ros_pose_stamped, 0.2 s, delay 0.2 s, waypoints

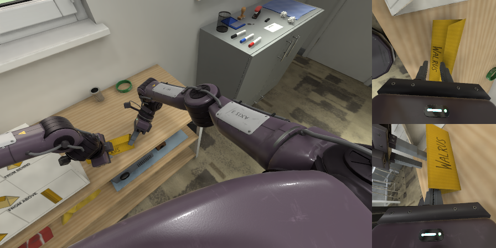R 507 84 28, -40 71 -58, 82 0 -57, 1. L 481 177 51, 34 0 -94, 94 1 34, 31. Base. Camera 121 -25 650, 51 -21 -83, -38 -93 0
right_pose: {position: {x: 0.5070, y: 0.0836, z: 0.0280}, orientation: {x: -0.703, y: -0.544, z: -0.065, w: 0.453}}
right_gripper: {position: 0.0010}
left_pose: {position: {x: 0.4810, y: 0.1772, z: 0.0506}, orientation: {x: 0.694, y: 0.699, z: 0.122, w: 0.123}}
left_gripper: {position: 0.0306}
base: {forward: 0.0000, left: 0.0000, turn_left: 0.000}

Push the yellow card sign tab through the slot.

right_pose: {position: {x: 0.5048, y: 0.0830, z: 0.0272}, orientation: {x: -0.702, y: -0.556, z: -0.090, w: 0.435}}
right_gripper: {position: 0.0000}
left_pose: {position: {x: 0.4875, y: 0.1779, z: 0.0457}, orientation: {x: 0.694, y: 0.699, z: 0.121, w: 0.122}}
left_gripper: {position: 0.0305}
base: {forward: 0.0001, left: -0.0001, turn_left: 0.000}
